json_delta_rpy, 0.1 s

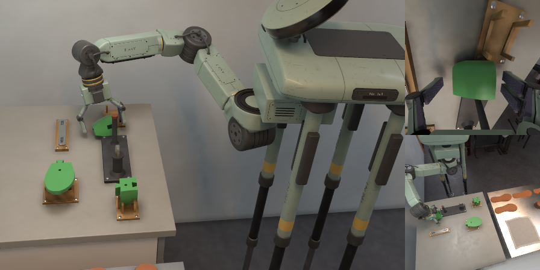R 669 -138 34, -21 15 -97, -94 -29 16, 112. Base. Camera 584 1336 1072, -13 -80 -58, -99 9 9

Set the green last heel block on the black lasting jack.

{"arm": {"position": {"x": 0.3, "y": -0.7, "z": -0.2}, "grip": 0.60}}
